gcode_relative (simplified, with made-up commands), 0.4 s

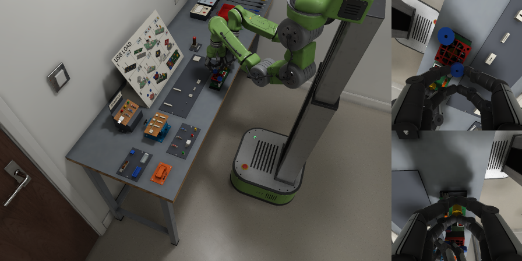R 389 -72 904, 2 35 -94, -100 3 -1, 0, tips 18 -7 146, 18 6 146, -18 5 145, -18 -8 145. L 426 15 932, -1 0 -100, 91 42 0, 18, tips 18 17 146, 18 -17 146, -18 -5 143, -18 7 143. Base. Camera 87 1127 1997, 22 -54 -81, -93 -37 -1

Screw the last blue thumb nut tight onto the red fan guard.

T2 G91 G1 X-15.2 Y1.6 Z0.2 A-0.3 B-0.1 C-50.5 S2.9
